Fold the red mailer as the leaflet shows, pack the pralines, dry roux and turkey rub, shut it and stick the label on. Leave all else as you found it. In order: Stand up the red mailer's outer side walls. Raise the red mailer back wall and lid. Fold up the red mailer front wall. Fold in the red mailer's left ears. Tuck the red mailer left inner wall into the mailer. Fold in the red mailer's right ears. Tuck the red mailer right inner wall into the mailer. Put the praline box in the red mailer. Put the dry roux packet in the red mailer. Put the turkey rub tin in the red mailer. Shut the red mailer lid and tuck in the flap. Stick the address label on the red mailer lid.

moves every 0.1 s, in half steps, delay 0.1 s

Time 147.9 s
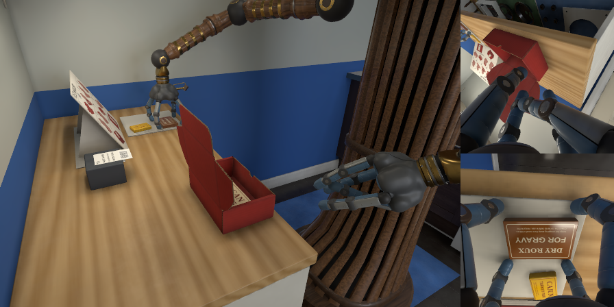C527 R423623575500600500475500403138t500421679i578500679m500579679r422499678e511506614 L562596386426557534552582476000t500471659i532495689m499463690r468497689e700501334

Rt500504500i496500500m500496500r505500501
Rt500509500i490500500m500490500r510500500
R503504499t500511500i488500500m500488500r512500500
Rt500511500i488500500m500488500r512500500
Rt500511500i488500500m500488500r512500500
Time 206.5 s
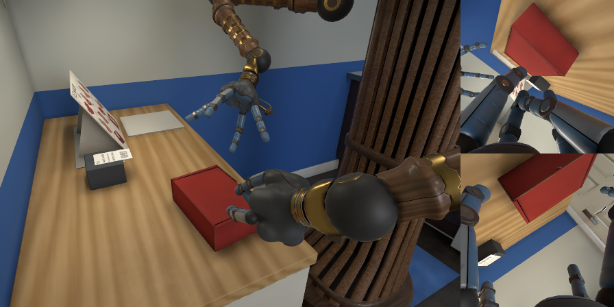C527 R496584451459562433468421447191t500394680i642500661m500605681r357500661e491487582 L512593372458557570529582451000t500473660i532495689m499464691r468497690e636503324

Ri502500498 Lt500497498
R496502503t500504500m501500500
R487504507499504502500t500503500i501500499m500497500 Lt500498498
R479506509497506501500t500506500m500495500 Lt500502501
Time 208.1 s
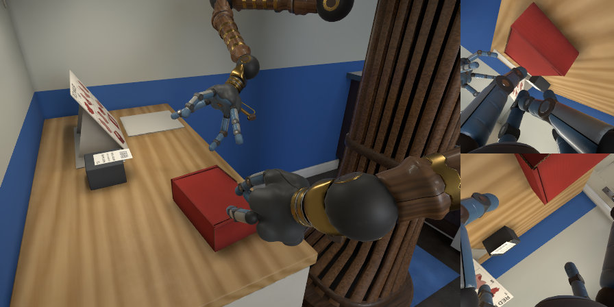C527 R478587457447558438463418456156t500413679i644500659m500588679r354500658e494493589 L512593371458557570529582451000t500472660i532495689m499464690r468497690e636503324

R477504510498506504500t500505500m500496500
R477504508498506504500t500507500m500492500 Lt500499499
R479506509499508502500m500496500 Lt500498499
R479506509499508502500t500507500m500492500e494504490
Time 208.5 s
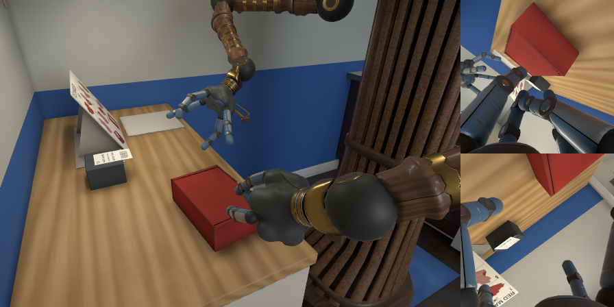C527 R472587459443556440462417458141t500421679i644500659m500581679r354500658e495495591 L512593372458557570529582451000t500472660i532495689m499464690r468497690e636503324

R477506510499506502500m500496500e497502494
R477506510499506502500t500506500m500492500e497504494
R477506510499506502500t500505500m500496500e497506494
R477506510499506502500t500503500m500496500e497506494
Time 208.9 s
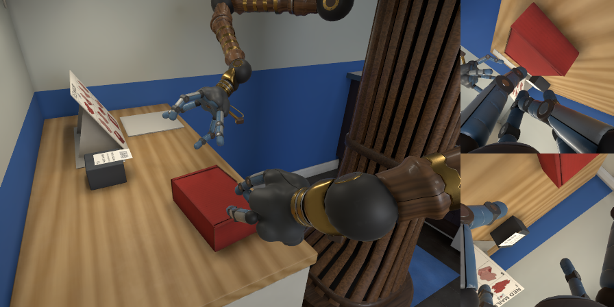C527 R466588461440555442461417461127t500428679i644500659m500574679r354500658e495497591 L512593372458557570529582451000t500472660i532495689m499463690r468497690e636503324

R479506509499508502500t500504500m500495500e496512491
R479504509498508504500t500505500m500490500e495508493
R477506510496506503500t500505500m500495500
R477506510497506501500t500505500m500495500
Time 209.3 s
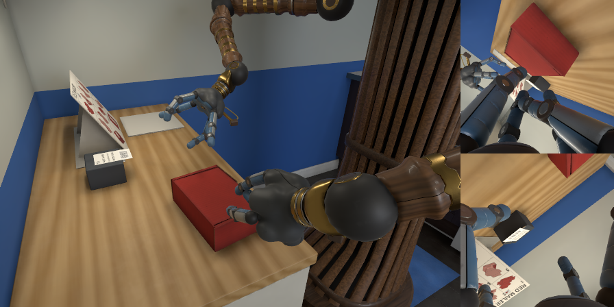C527 R460589463436554445461416464114t500433679i644500659m500567679r354500658e495499592 L512593372458557570529582451000t500472660i532495689m499463690r468497690e636503324

R477506510499508502500t500505500m500495500
R477504508499508502500t500505500m500489500
R480504508499506502500t500505500m500494500
R477506508499506502500t500505500m500494500
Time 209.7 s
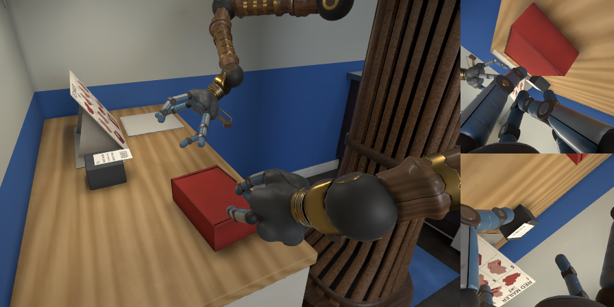C527 R455590465433553447459415467100t500440679i644500659m500559679r354500658e496501593 L512593372458557570529582451000t500472660i532495689m499463690r468497690e636503324

R477506510499506502500t500505500m500494500e493504487
R477504510499506502500t500505500e494508486
R477504508498506504500t500505500m500494500e493506487
R477504508498508504500t500509500m500494500e493510487
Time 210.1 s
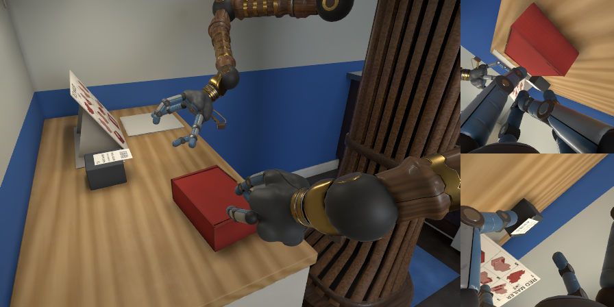C527 R449591467430551450459414470087t500446679i644500659m500553679r354500658e496503593 L512593372458557570529582451000t500472660i532495689m499463690r468497690e636503324

R477506508499508502500t500505500m500494500e493510487
R477506510499506502500t500506500m500494500
R477506510499506502500t500505500m500494500
R479504509499506502500t500505500m500494500
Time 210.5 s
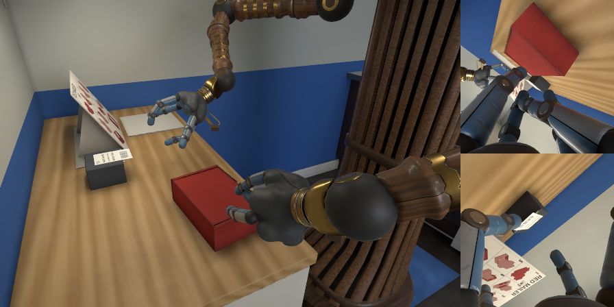C527 R443592469427550453459413472072t500454679i644500659m500546679r354500658e496505593 L512593372458557570529582451000t500472660i532495689m499463690r468497690e636503324

R479504509499506502500t500505500m500494500
R477506510497508501500t500505500m500494500
R477506508497508501500t500505500m500494500e492508485
R477506508499506502500t500509500m500494500e491506482
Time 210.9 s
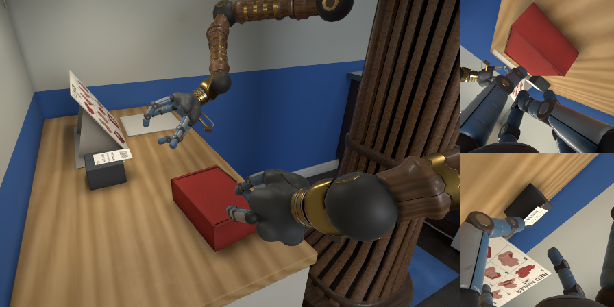C527 R437593471424549457458413476059t500461679i644500659m500539679r354500658e497507593 L512593372458557570529582451000t500472660i532495689m499463690r468497690e636503324

R477504508498506504500t500505500m500494500e493512483
R485504508t500506500m500494500
R493502505500502500500t500503499m500495498
Rt500508497i499500501m500489495r503500502
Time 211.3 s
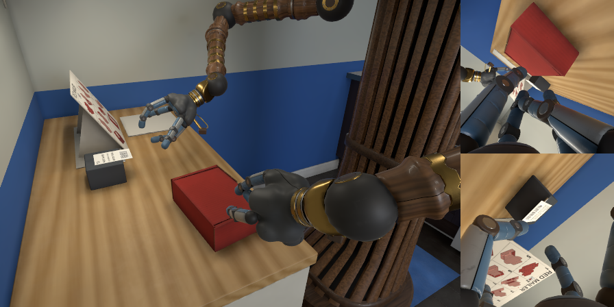C527 R433594472422547459458412478044t500468679i644500659m500532679r354500658e497509593 L512593372458557570529582451000t500472660i532495689m499463690r468497690e636503324

Rt500501500i502500498m500499500r500500499
Rr499500499
R496518498497500505500m500504502
R484550492493500514500t500503499i501500499m500496498r501500501e506584480
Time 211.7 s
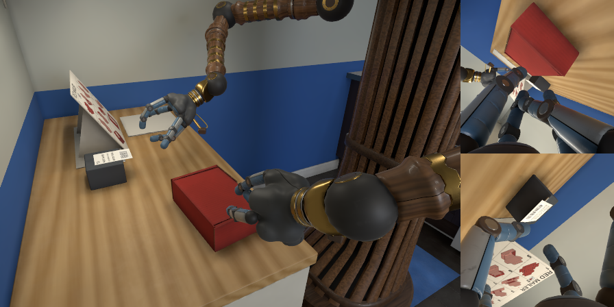C527 R432594472422547459458412478039t500471679i644500660m500529679r354500657e496509593 L512593372458557570529582451000t500472660i532495689m499463690r468497690e636503324

R477570488490500519500t500502500i502500498m500498500r500500501e511608474
R476566485489500521500t500502499m500498499e518612471
R475548487490500519500t500505498i500500499m500493497r504500503e514588469
R475530487493500514500t500503501i503500497m500498501r499500499 L504500502
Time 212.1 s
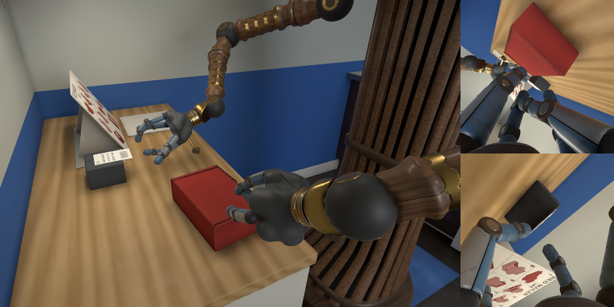C527 R427607469416533456470406485034t500473678i642500661m500526678r355500658e500528590 L512593372458557570529582451000t500472660i532495689m499463690r468497690e636503324

R473516486m500499502
R473508488t500498501m500503502r497500498
R471504487499500502500t500505498i503500497m500493497r502500502
R470504484t500502499i505500496m500498499r500500501e483502459
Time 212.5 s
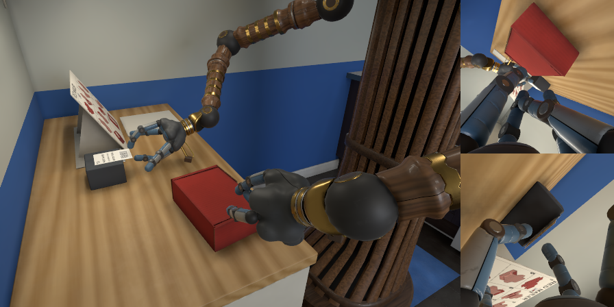C527 R420610466415528455475404487030t500475679i641500662m500525678r353500657e501536586 L512593372458557570529582451000t500472660i532495689m499463690r468497690e636503324

R479502489t500505498i503500497m500493497r503500502e483498464
R491500495t500508496i499500500m500489494r506500505e490500477
Rt500509495i494500505m500487493r509500507e495502484
Rt500506497i493500505m500492496r507500505
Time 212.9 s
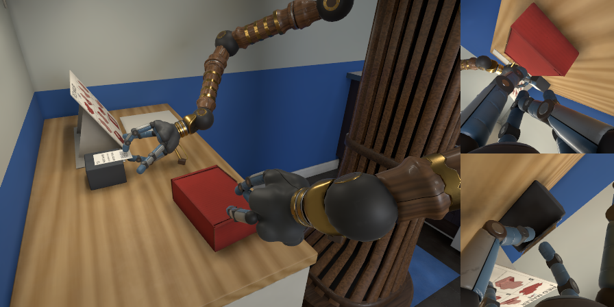C527 R416610463415528455475404488011t500483675i638500665m500514673r362500664e499536582 L512593372458557570529582451000t500472660i532495689m499463690r468497690e636503324

Rt500496505i510500492m500508507r490500491 Lt500500499
Rm500509508
Rt500497504m500506506
Rt500504501m500498502 Lt500503503
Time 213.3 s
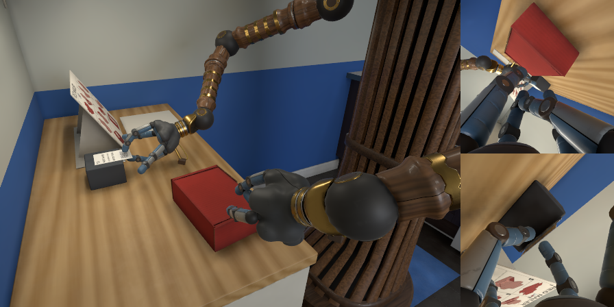C527 R416610463415528455475404488017t500482679i643500660m500518678r362500664e499536582 L512593372458557570529582451000t500472660i532495689m499463690r468497690e636503324

Rt500505500m500495500r493500494 Lt500497498
Rt500505500m500494500
Rt500505500m500494500 Lt500497498m500502500
Rt500505500m500494500 Lt500499499
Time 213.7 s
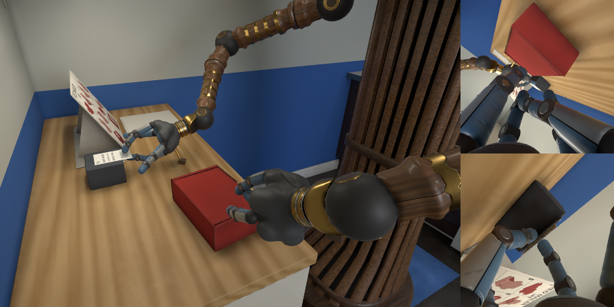C527 R416610463415528455475404488007t500487679i644500660m500513679r356500660e499536582 L512593372458557570529582451000t500472660i532495689m499463690r468497690e636503324

Rt500505500m500494499 Lt500499499
Rt500502499m500496498 Lt500498498m500505499
Rt500506496i500500499m500489493r501500501 Lt500499499m500506499
Rt500511492i496500503m500481487r505500504
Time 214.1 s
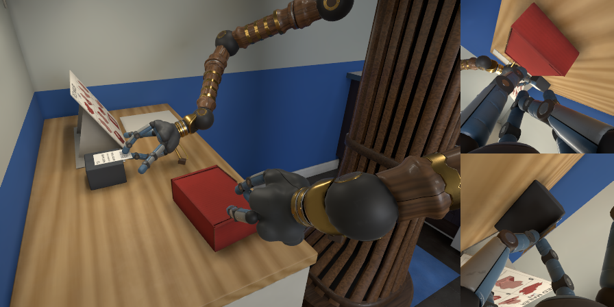C527 R416610463415528455475404488000t500491679i644500660m500510680r355500659e499536582 L512593372458557570529582451000t500472660i532495689m499463691r468497690e636503324

Rt500514491i493500506m500478485r509500507
Rt500513492i493500505m500479486r508500507 Lt500499499m500504499
Ri495500504r508500506 Lm500503499
R505492503i496500503r508500506 Lt500500499
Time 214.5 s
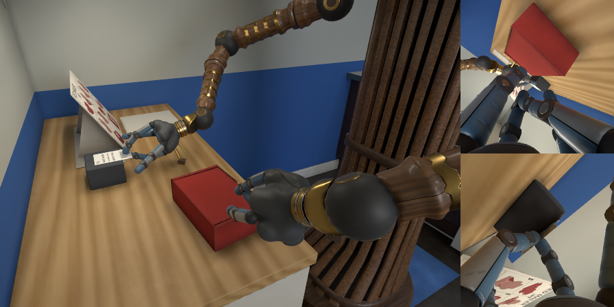C527 R416610463415527455476404488000t500493678i634500668m500508678r363500665e499536582 L512593372458557570529582451000t500473661i532495689m499464691r468497690e636503324

R509476505i494500504r508500505 Lm500503499
R512454507501500498500i497500502r507500504 Lt500497497
R514432507502500496500e482446504 Lt500495495
R511426506502500496500i498500501r506500503e478434502 Lm500501500
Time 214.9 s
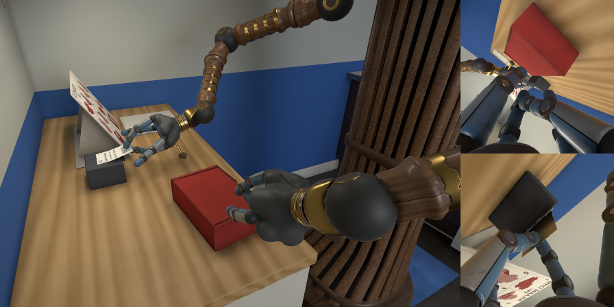C527 R417603464415528456475404487000t500494677i629500671m500508678r373500672e499533585 L512593372458557570529582451000t500472660i532495689m499464690r468497690e636503324

R513436505503500495500r507500503e480438499 Lt500500499
R526450502505498496500e485446499 Lm500501500
R544462498505496496500i497500501r506500503e489456499
R565472493503496495500e492468498 Lm500503499
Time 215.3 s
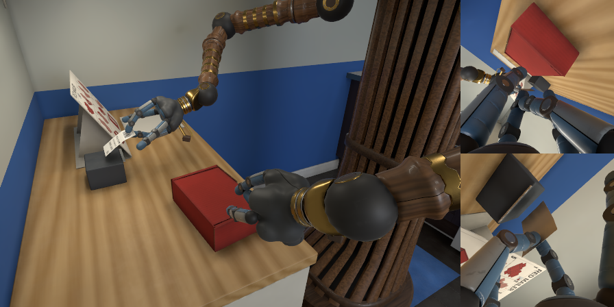C527 R422590465417533455471405484000t500494677i626500672m500508678r381500675e496519588 L512593372458557570529582451000t500473659i532495689m499463690r468497690e636503324

R584478486503496495500i496500502r503500502e491478491
R598482477503496495500i494500503e489486483 Lt500498499
R603484473503496495500e488496476 Lm500502500
R604488469503496495500e486504470
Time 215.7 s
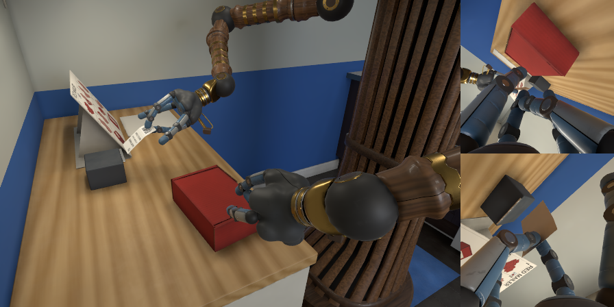C527 R438585462419537454468407482000t500494677i622500675m500508678r384500677e495513589 L512593372458557570529582451000t500473659i532495689m499465690r468497690e636503324

R604490466505496496500i497500501e483508459
R603492464505496496500e482514452 Lt500499499
R603494459503496495500e481518442 Lm500504499
R600494456502496496500e481524433
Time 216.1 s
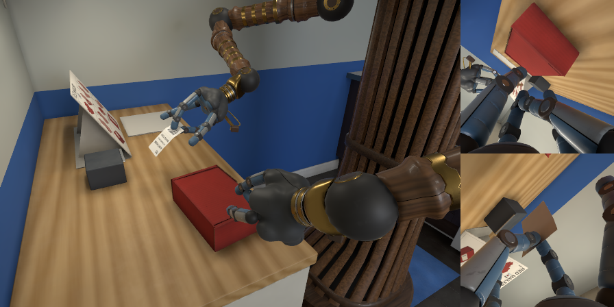C527 R463583454423542452465409478000t500494677i616500677m500508678r384500677e493514583 L512593372458557570529582451000t500472660i532495689m499463690r468497690e636503324

R598496448502496496500e480528422 Lt500499499
R590496441503496495500e482530414
R579498436504496493500e484528410
R568500432504496493500e489524406
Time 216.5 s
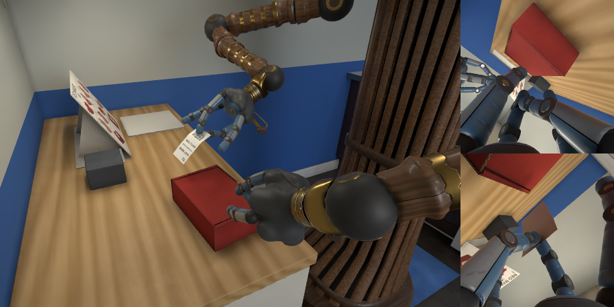C527 R483581442426546450462411475000t500494677i616500677m500508678r384500677e489520568 L512593372458557570529582451000t500472660i532495689m499465690r468497690e636503324

R557504431505498494500e492524403
R552508430505500494500e497524403 Lm500502500
R551512430504500493500e503524404
R541510445503500495500
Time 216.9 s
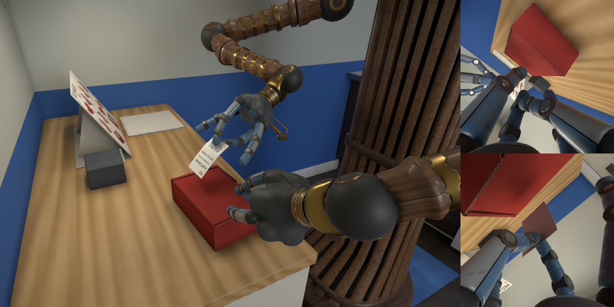C527 R495583426429552452458414471000t500494677i616500677m500508678r384500677e488526547 L512593372458557570529582451000t500472660i532495689m499464690r468497690e636503324

R520506474 Lm500504499
R505502498 Lt500500499
hold
hold
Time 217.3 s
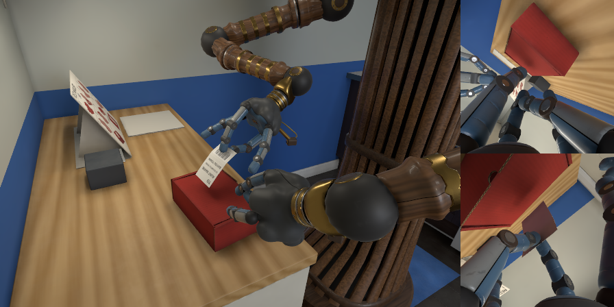C527 R499584421430553452456415470000t500494677i616500677m500508678r384500677e489529537 L512593371458557570529582451000t500473660i532495689m499464690r468497690e636503324

hold
Lt500498499
hold
R501500503
Lt500499499
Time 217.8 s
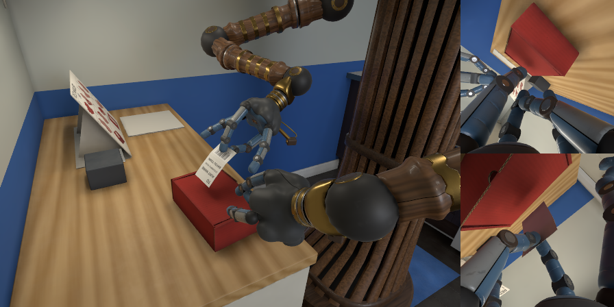C527 R499584421430553452456415470000t500494677i616500677m500508678r384500677e488529537 L512593371458557570529582451000t500473660i532495689m499465690r468497690e636503324

R501502503
hold
R499504502 L500500504499498497500t500500499
R489514492501500498500 L490494515506484480500
R475526482502500496500 L479488527514468465500t500499499
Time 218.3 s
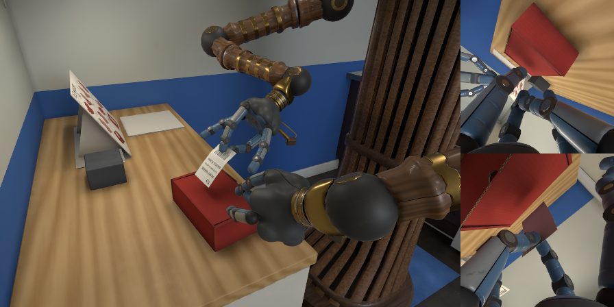C527 R499584421430553452456415470000t500494677i616500677m500508678r384500677e488529538 L512593372458558570530582451000t500473660i532495689m499464690r468497690e636502324

R478530486502500496500e501502498 L474488532515462458500
R488528493502500496500e499498497 L473488531516462457500
R496524498e501504498 L473488531516462457500
R501522503 L469490529516462457500
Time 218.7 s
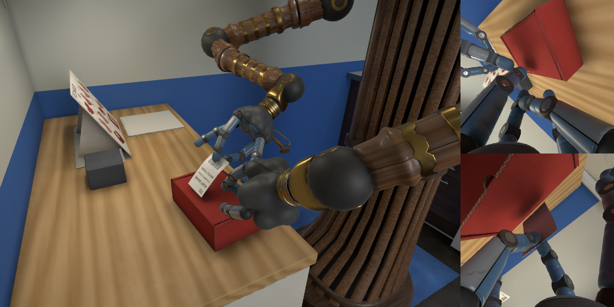C527 R494590418431556453454417469000t500494677i616500677m500508678r384500677e489530537 L506591377458562566564572473000t500473660i532495689m499465690r468497690e626489326

R504522505 L468490526516462457500
R506524506 L466490523516462457500
R511524508 L464490522516462457500
R517524511 L463492523516464461500
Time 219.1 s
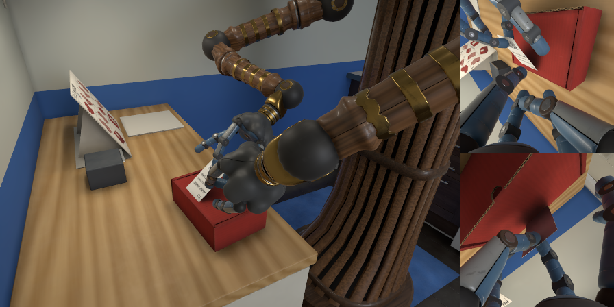C527 R495595418432556453453417469000t500494677i616500677m500508678r384500677e490533537 L499589382461568562588547504000t500473660i532495689m499465690r468497690e611476332

R517526511e503508499 L468498535510474472500
R513528509501500498500 L474504550506486485500
R511526508504500497500 L477510569501494494500
R510524507502500496500 L477516583
